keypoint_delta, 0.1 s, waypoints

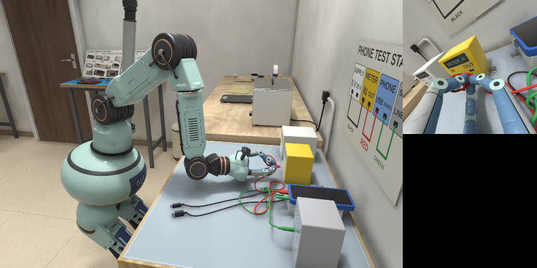R 222 437 770, 98 12 15, -3 87 -50, 3, tips 0 -11 147, 6 4 145, -8 7 147. Base. Camera 489, -1 38 93, 100 2 0

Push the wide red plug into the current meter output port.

R503500500500504496500496501t500510495i491495495m512491492 B500500500
